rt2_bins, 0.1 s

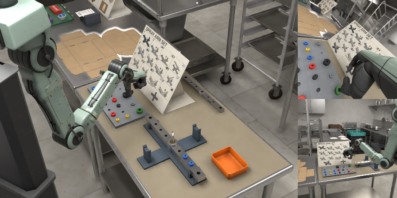R 601 -11 126, 7 -1 -100, 100 3 7, 11, tips 22 35 128, 24 78 130, 8 52 89, -13 48 80. Base. Camera -636 -864 1265, 66 42 -62, 50 -86 -4

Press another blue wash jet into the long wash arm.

0 132 146 123 129 130 124 230 128 128 128 128 128 128 128 128 128 128 128 128 128 128 128
